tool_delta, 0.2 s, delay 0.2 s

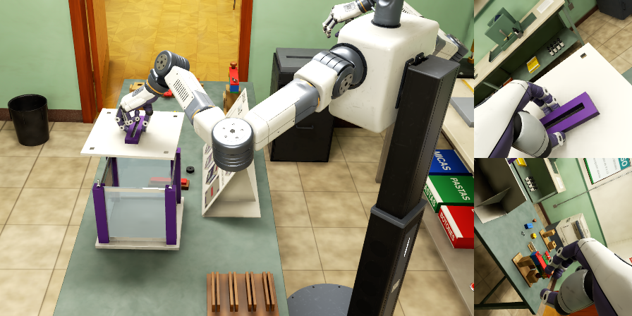R 397 710 1978, -25 90 36, -95 -15 -28, 22, tips 15 28 124, 24 65 125, 6 66 125, -10 41 66, -21 39 59. L -247 781 1342, 0 100 0, 100 0 2, 29, tips 14 -28 124, 25 -72 125, 8 -73 125, -9 -41 59, -20 -38 54. Base. Camera 1134, 3 54 84, 100 -5 0

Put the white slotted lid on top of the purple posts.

R500499500500500500501t500499500i500500500m500501500r500500500l500500500 L500501553500500500485t508453473i496527491m498527489r500500499l501500500
